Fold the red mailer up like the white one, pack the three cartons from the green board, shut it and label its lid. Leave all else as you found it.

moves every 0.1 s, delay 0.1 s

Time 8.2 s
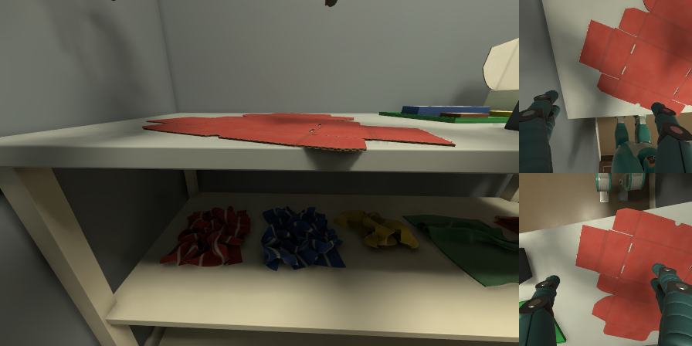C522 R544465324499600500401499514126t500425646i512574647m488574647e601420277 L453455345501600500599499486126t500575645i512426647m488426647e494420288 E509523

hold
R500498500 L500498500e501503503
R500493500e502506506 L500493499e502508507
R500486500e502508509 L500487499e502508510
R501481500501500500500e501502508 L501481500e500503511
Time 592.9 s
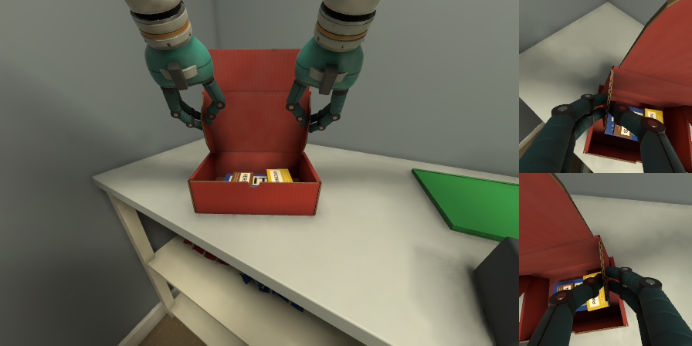C528 R526519338497579561598513487000t500494645i512507645m488509647e585431277 L473517339505579561599487510000t500509645i512495645m488493647e416430274 E500528

R501514489503491513500t500515493i500491496m500484492 L497516489502510487500t500486493i500509497m500515493e467516493
R502515489502489512500t500514493i500492497 L497517490502510488500i500508497m500514493
R503516490502489511500t500514493m500485492 L497518491502510489500t500487494i500507498m500513494
R503517491503489508500t500514493i500494498m500485493 L497519492502511492500i500506498
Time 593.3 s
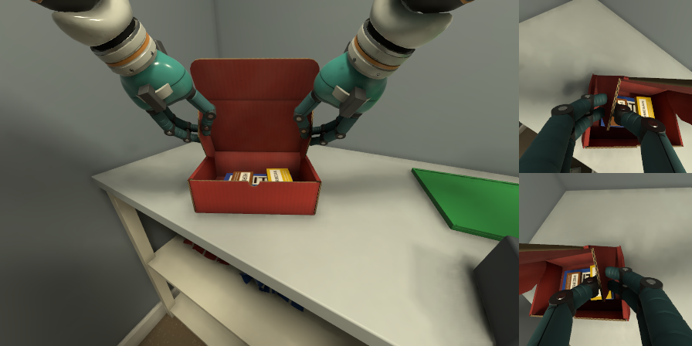C528 R527524333475574563595530502000t500492646i512507644m488509647e599439274 L473523334527573562595470494000t500510645i512495645m488493647e402437271 E500528

R503517492503490504500t500514493i500495499m500486493 L497520492502511496500t500487494
R503518493503490499500 L497521493502510501500i500505499m500512494
R502517495503491496500 L497520494502508504500e491519500
R502511498501495497500i500496500 L498513497501505503500e494514500
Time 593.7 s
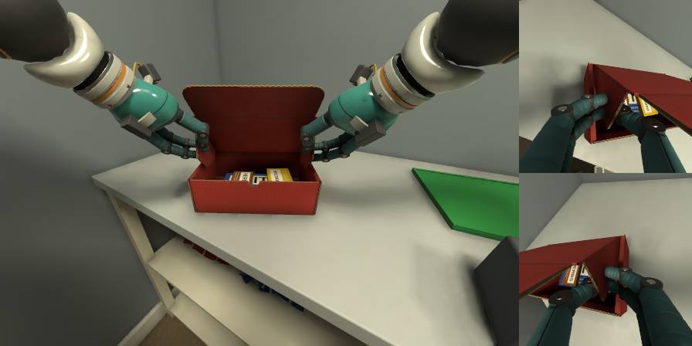C528 R528531329466571562594530517000t500492646i512507644m488508647e605447273 L472530330536571561593470480000t500510645i512495645m488494647e395446269 E500528

Rm500487494 L499507500t500487494
Rt500514493
Li500504499
Lt500490495i500503499m500509496
Lt500497499i500501500m500503499
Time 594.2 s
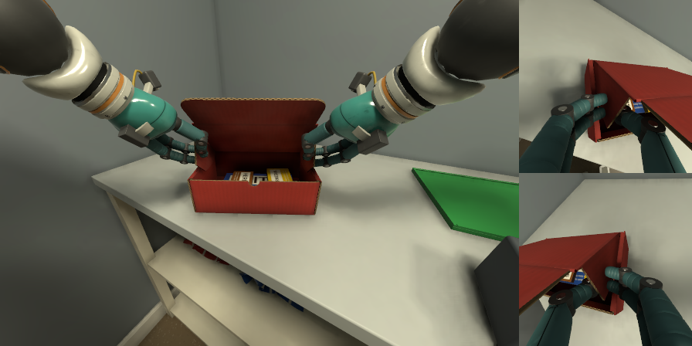C528 R528532329466571562594529518000t500492646i512507645m488508647e606447273 L471531330536571561593471478000t500511646i512495645m488494647e394447269 E500528

L500503502t500501500i500499500m500499500
Lt500502500i500498500m500498500
L500502502500501501500t500503500i500496500m500496500
Lt500504500i500495500m500495500
L500500501500501500500t500510500i500486501m500485500
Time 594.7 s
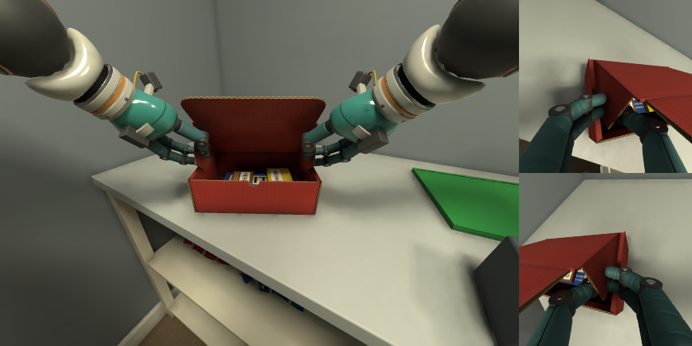C528 R528532329466571562594529519000t500492646i512507645m488508647e605447273 L471531331536571560593471477006t500514646i512492645m488490647e394447269 E500528

L498498495i500485501m500485499
L495494488t500506500i500490502m500489500
Ri500497500 L495492484i500496501m500497500
L494492484
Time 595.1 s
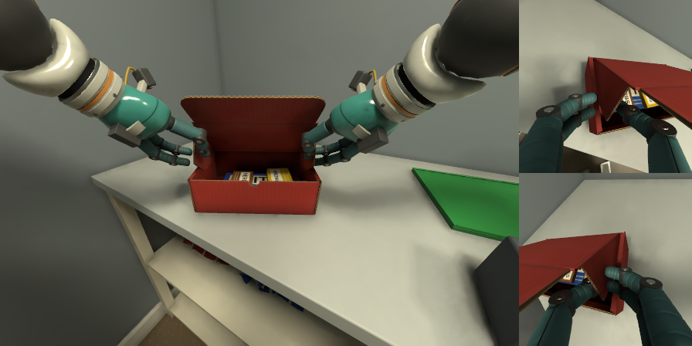C528 R528532329466571562594529519000t500492646i512507645m488508647e605447273 L470529326537571560593471477027t500522646i512479647m488477646e391446266 E500528

L491493485
L485494487m500501500
L476497493e479500478
L468499498
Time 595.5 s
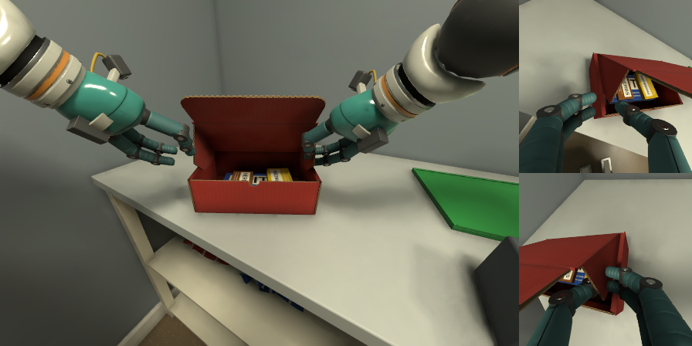C528 R528532329466571562594529519000t500492646i512507645m488508647e605447273 L463526321537571560593471477026t500522646i512479647m488478646e385445259 E500528

L466498501499502501500
L469497502499505503500e487491478
L480493502499509506500e495487486
L490489502499513509500e505480495
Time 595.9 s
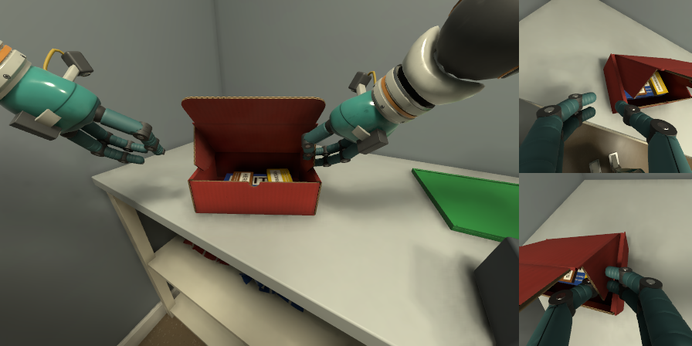C528 R528532329466571562594529519000t500492646i512507645m488508647e605447273 L451525321538573557592475470026t500522646i512479647m488478646e379442250 E500528

L498488502499515511500e509478500
L503487502499516511500e509483502
L505487501498516511500e507490503
L506488500498516511500e505496504
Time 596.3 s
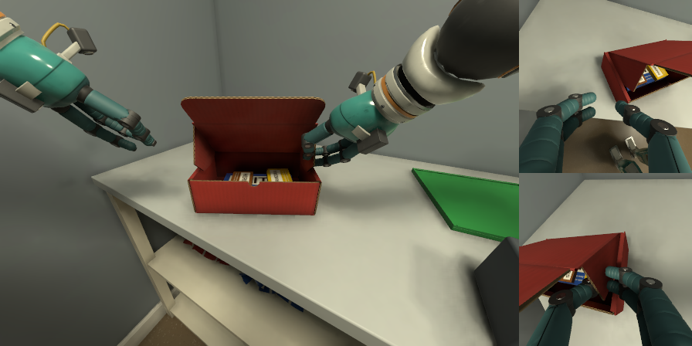C528 R528532329466571562594529519000t500492646i512507645m488508647e605447273 L451520321537580547586489450026t500522646i512479647m488479646e382435250 E500528

L506488500498516511500e505498505
L506489500498516511500e507495506
L507489500498516510500e509493507
L507488500499516510500
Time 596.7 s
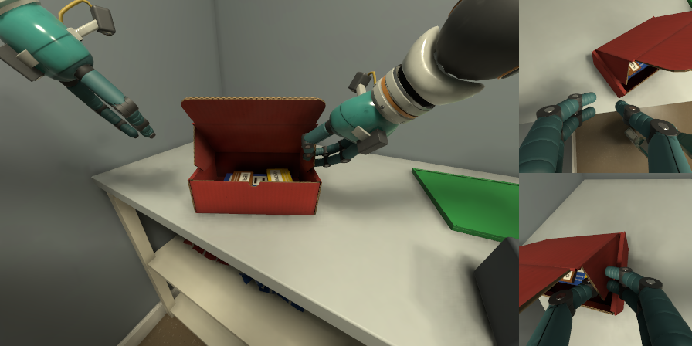C528 R528532329466571562594529519000t500492646i512507645m488508647e605447273 L454515321534587536573500431026t500522646i512479647m488479646e385433253 E500528

L506488500499516511500
L506488501498515511500
L506488501498515510500
L506489500499516510500
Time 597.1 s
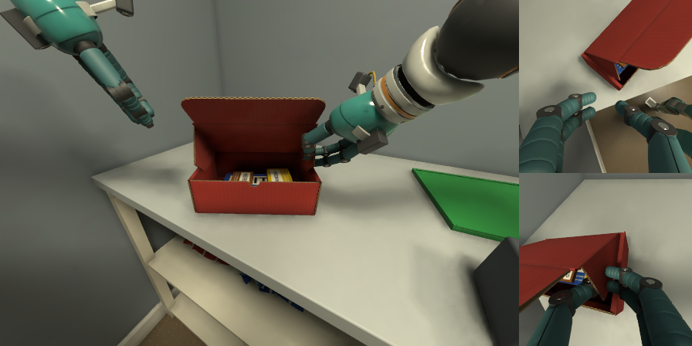C528 R528532329466571562594529519000t500492646i512507645m488508647e605447273 L456510321527593527554509416026t500522646i512479647m488479646e390430256 E500528

Rt500515493i500498500 L506489500499516511500
L507488501499515511500
L507489500498515511500e518491510
L508488500498515510500e519490509
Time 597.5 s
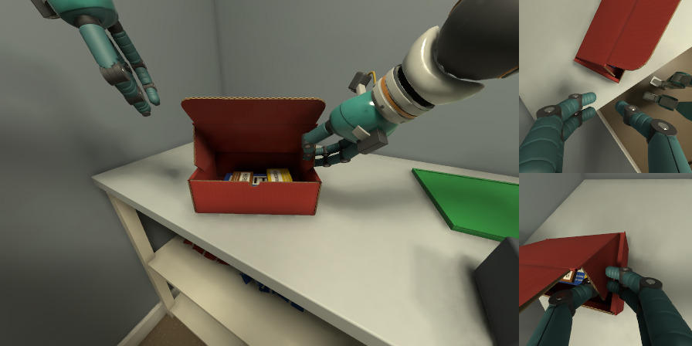C528 R528532329466571562594529519000t500492646i512508645m488508647e605447273 L458505320516597520531514406026t500522646i512479647m488479646e396427260 E500528

L509489500498515510500
L512489500499516511500
L517490499499515511500
L524490499499513509500
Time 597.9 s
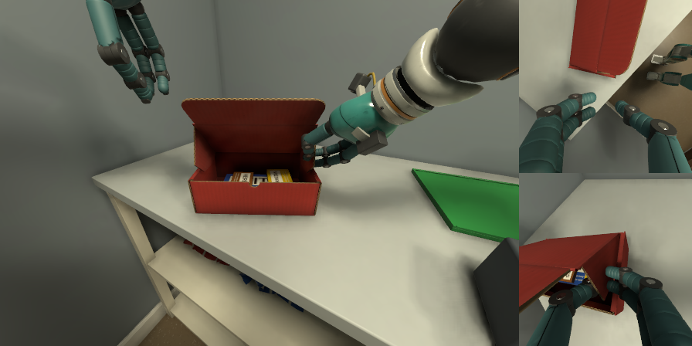C528 R528533329466571562594529519000t500492646i512508646m488508647e605447273 L462501320506599516509515402026t500522646i512479647m488479646e403425263 E500528

L533495498499509506500
L540499498e535494514
L544501498500501501500e537495513
L545502497e536499512
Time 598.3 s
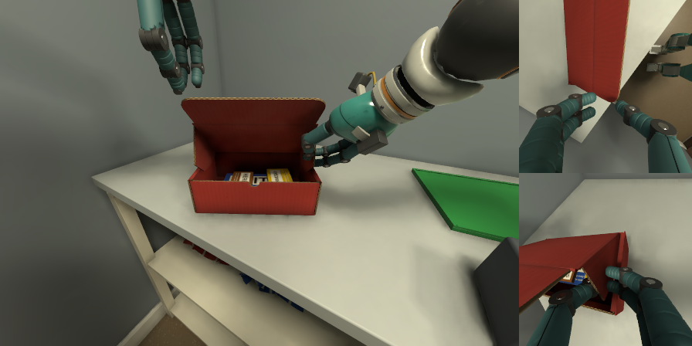C528 R528533329466571562594529518000t500492646i512508646m488508647e605447273 L480499319500599514497514401026t500522646i512479647m488479646e420421271 E500528

R500500501500500500500 L545501497e535500510
L541505496e533502509
L529509494e523502506
L516508492
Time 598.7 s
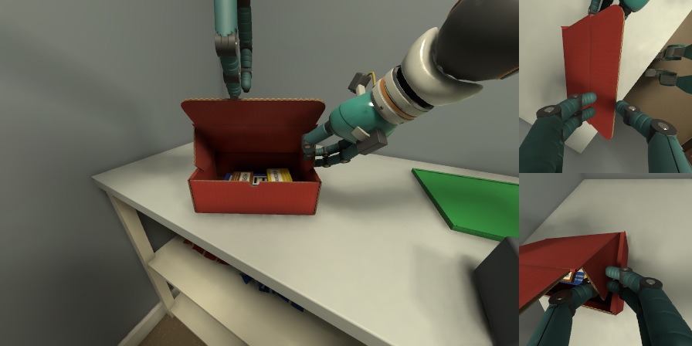C528 R528533329466571562594528519000t500492646i512508646m488508647e605447273 L496500317500599514497514401026t500522646i512479647m488479646e434421275 E500528

L507510491
L505510491
L503507495
hold
